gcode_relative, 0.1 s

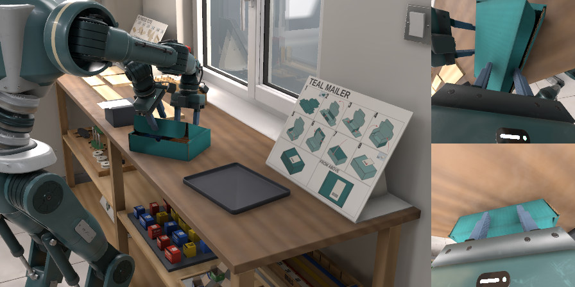R 555 -107 45, -19 -4 -98, 17 -99 1, 58. L 414 -110 113, 45 6 -89, -88 -15 -46, 46. Base. Camera -821 -1225 669, 76 55 -36, 58 -81 -1

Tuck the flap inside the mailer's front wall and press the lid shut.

T2 G91 G1 X0.6 Y0.4 Z-0.2 A0.0 B0.0 C0.0 S45.9
